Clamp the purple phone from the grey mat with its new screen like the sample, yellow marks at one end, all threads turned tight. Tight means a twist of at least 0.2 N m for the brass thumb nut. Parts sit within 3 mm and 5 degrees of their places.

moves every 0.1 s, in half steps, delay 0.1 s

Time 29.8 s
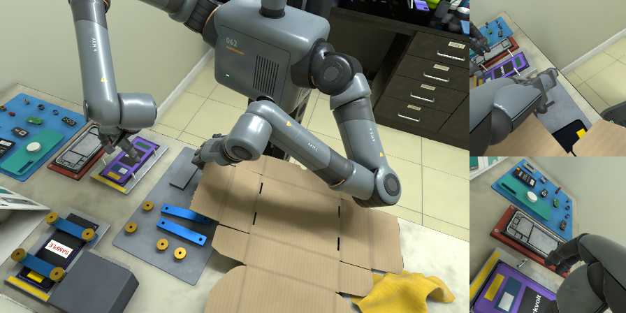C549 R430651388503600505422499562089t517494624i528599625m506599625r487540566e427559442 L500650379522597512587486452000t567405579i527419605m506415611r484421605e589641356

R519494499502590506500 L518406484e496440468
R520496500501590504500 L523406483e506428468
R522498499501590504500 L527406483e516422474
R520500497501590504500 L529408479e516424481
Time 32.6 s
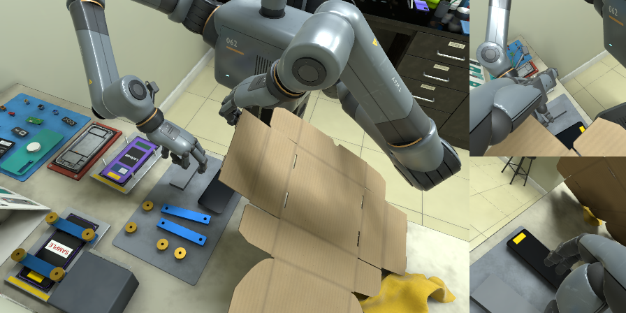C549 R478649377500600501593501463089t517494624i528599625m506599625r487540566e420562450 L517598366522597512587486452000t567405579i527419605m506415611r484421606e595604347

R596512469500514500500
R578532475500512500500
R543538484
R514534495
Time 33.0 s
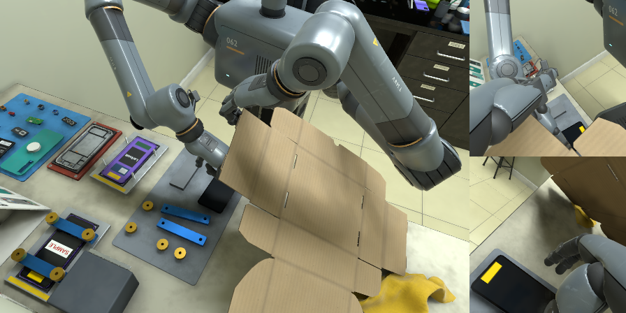C549 R497653370499600501589501455089t517494624i528599625m506599625r487540566e428561438 L517598366522597512587486452000t567405579i527419605m506415611r484421606e595604347

R500520500
hold
hold
hold
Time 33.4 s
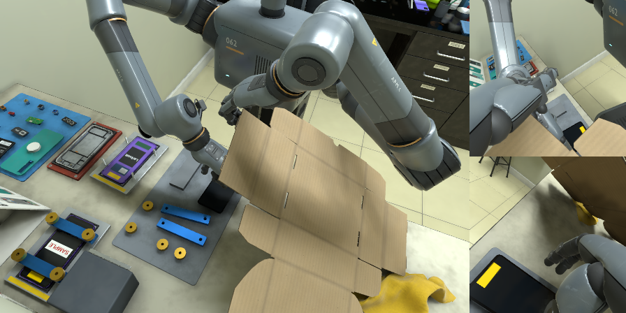C549 R497656370500600500589500454089t517494624i528599625m506599625r487540566e428563436 L516598366522597512587486452000t567405579i527419605m506415611r484421606e595604347

R501508502
R502518506t500503500i500497500m500497500
R503530508t500504501i500498500m500498500 Lr500500499
R504538505t500517502i499492501m500492500r500500498
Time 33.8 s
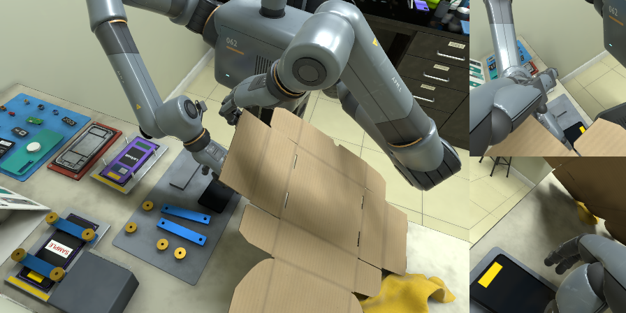C549 R498658371500600500589500455087t517495624i528598625m506599625r487540566e428564436 L517598366522597512587486452000t567405579i527419605m506415611r484421606e595604347

R501534502t500501500i500499500m500499500r500500501 Lr500499500
R500524500t500511501i500494501m500494500r500500499
R498512501t500492498i500502499m500502500r500500501
hold
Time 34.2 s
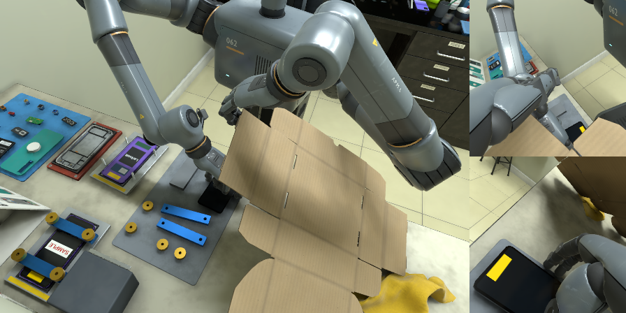C549 R498665371500600500589500455075t517503625i528594625m506594625r487540566e427568433 L517598366522597512587486452000t567405579i527419605m506415611r484420605e595604347

R501500502t500491498i500504499
Rt500497499i500502500 Lr500501500
hold
hold
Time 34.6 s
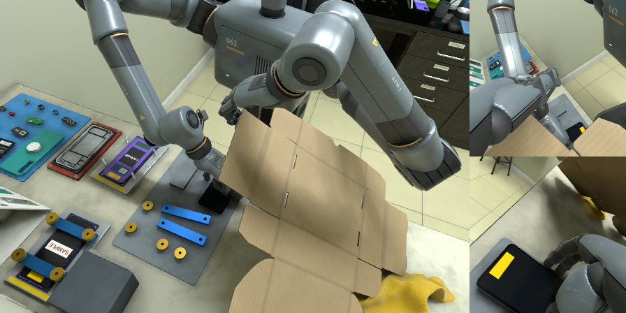C549 R498666371500600500589500455083t517497623i528596625m506596625r487540566e427568433 L517598366522597512587486452000t567405579i527419605m506415611r484421606e595604347

Rt500507500i500495500m500495500
hold
Rt500507500i500495500m500495500
Rt500506500i500495500m500495500
Rt500502500i500495500m500495500
Rt500504501i500499500m500499500
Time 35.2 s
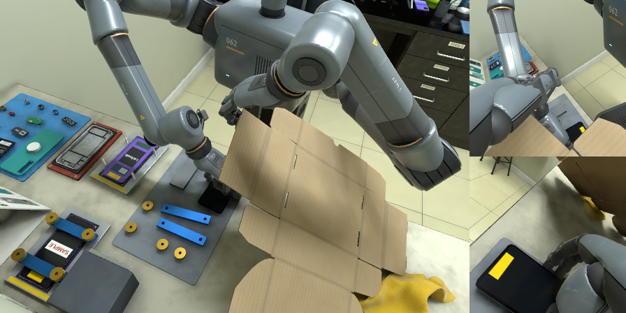C549 R498666371500600500589500455070t517504623i528590625m506590625r487540566e427568433 L517598366522597512587486452000t567405579i527419605m506415611r484421606e595604347

Rt501511501i500497501m500497500r500500499
Rt501518500i500495500m500495499r500500497
R500492500t501519499i499492500m500493499
R500476500t501517499m500492499r500500497
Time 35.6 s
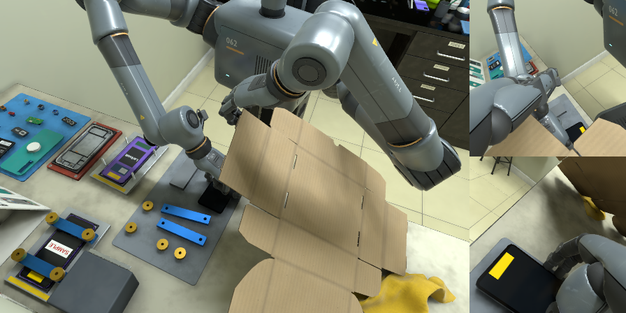C549 R498665371500600500589500455068t517506624i528590625m506590625r487540565e427568433 L517598366522597512587486452000t567405579i527419605m506415611r484421606e595604347

R500454500t501517499i499491500m500491499r500500497
R497432500499498498500t501515498i499491500m500491499r500500497
R482426506499476498500r500500497
R458442514500442500500t501516498i499491500r500500497
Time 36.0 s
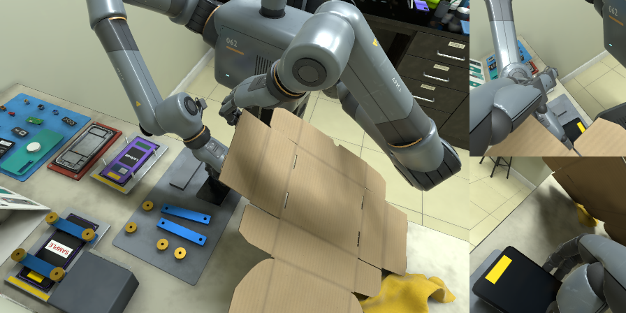C549 R498654371500600500590500457058t516512624i527586625m506586624r487540561e427563437 L517598366522597512587486452000t567405579i527419605m506415611r484421606e595604347

R436466517500420500500 L500500500
R428488520502410499500
R428498520502404499500r500501498
R429502522502404499500
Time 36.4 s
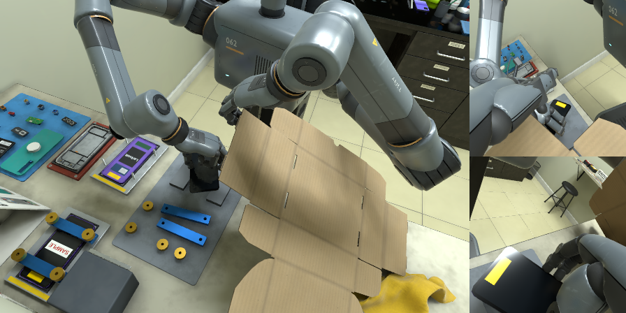C549 R482647376500600499597500525058t516511624i527586625m506586624r487540558e422570439 L517598366522597512587486452000t567405579i527419605m506415611r484421606e595604347

R429502522500404500500e516514468
R429502522500404500500t503517499r500502499e520506470
R429500522501404502500e519502476
R428500523501404502500e517496483
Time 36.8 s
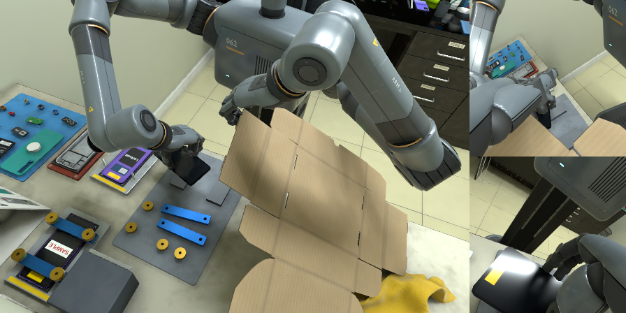C549 R468648381501600499563500577058t516511624i527586625m506586624r487542557e424572434 L517598366522597512587486452000t567405579i527419605m506415611r484421606e595604347

R428500520501404502500e513490491
R429502522501404502500e507486500
R429502522500404500500e502478513
R428500523500404500500e494472526
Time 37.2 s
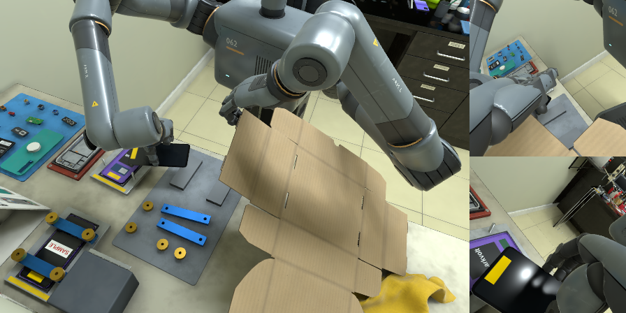C549 R451648386501600500488500599058t517511624i527586625m506586624r486543556e426568434 L517598366522597512587486452000t567405579i527419605m506415611r484421606e595605347

R426500524501404502500e488472538 Lr500501500
R428502523500404503500e482470553
R433512520498408501500e480478557
R440528519500420500500e476490552
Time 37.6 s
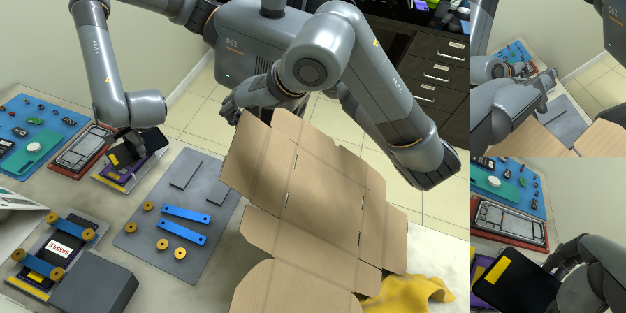C549 R437648390500600499432501573058t517511624i527586625m506586624r486543556e424564442 L517598366522597512587486452000t567405579i527419605m506415611r484422606e595605347

R458540514501444502500
R480540507501472502500
R494530502
R500514500500498500500
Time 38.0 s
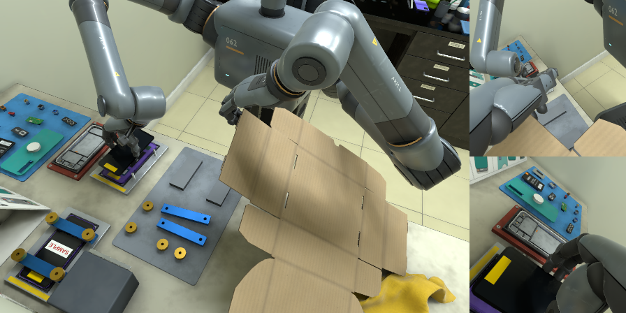C549 R430656393500600500411500546058t517511624i527586625m506586624r486543556e420564449 L517598366522597512587486452000t567405579i527419605m506415611r484422606e595604347

Lr500499500
hold
R500498500
hold
hold
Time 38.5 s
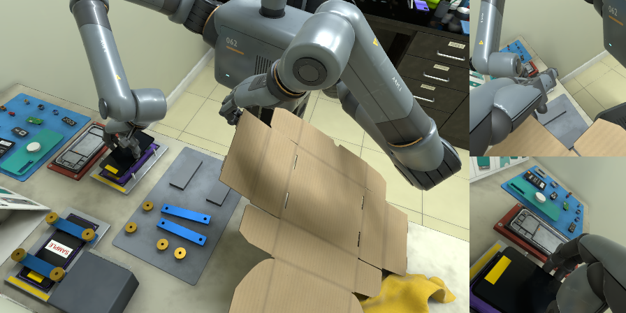C549 R430657393500600500411500545058t517511624i527586625m506586624r486543556e419564449 L517598366522597512587486452000t567405579i527419605m506415611r484421606e595604347

R500498500
hold
Rt501517498i500493500m500493500
hold
Lr500501499
R500502500
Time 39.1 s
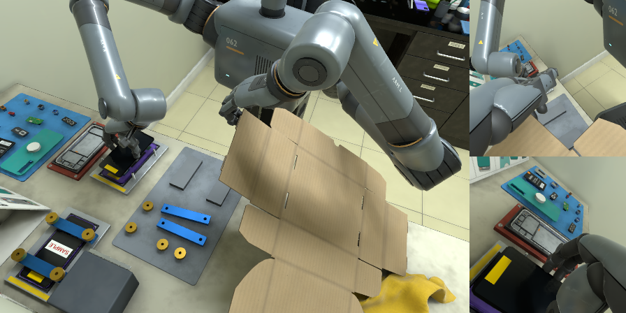C549 R430656393500600500411500545058t516511624i527586625m506586625r486543556e419564449 L517598366522597512587486452000t567405579i527419605m506415611r484421606e595604347

R500510500498500497500
R498520501494500492500
R497524502491500491500
R497522502492500493500 Lr500500501
